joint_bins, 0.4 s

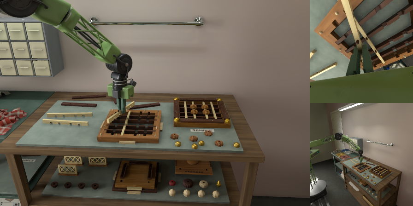R joints 7 70 64 -2 48 -20, 1073 -128 67, -3 -3 -100, 26 -97 2, 8. Torso joints 816. Base. Camera 352 -942 625, 69 59 -42, 64 -76 -1

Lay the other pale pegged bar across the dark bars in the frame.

138 137 105 126 144 65 1 128 128 128 128
